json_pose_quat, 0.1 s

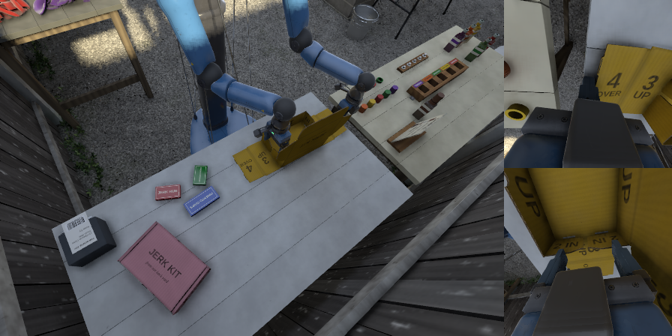R 506 -54 82, 2 1 -100, 100 -2 2, 86. L 525 348 15, 0 -7 -100, -6 -100 7, 0. Base. Camera 827 -465 893, -32 31 -90, 57 82 8
{"right": {"position": [0.506, -0.054, 0.082], "rotation": [0.003, 0.713, 0.701, 0.008], "gripper": 0.086}, "left": {"position": [0.525, 0.348, 0.015], "rotation": [0.035, 0.999, -0.032, 0.000], "gripper": 0.000}, "base": [0.000, 0.000, 0.000]}

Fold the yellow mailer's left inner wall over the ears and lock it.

{"right": {"position": [0.501, -0.055, 0.063], "rotation": [0.000, 0.712, 0.702, 0.001], "gripper": 0.088}, "left": {"position": [0.527, 0.338, 0.017], "rotation": [0.035, 0.999, -0.032, -0.001]}}
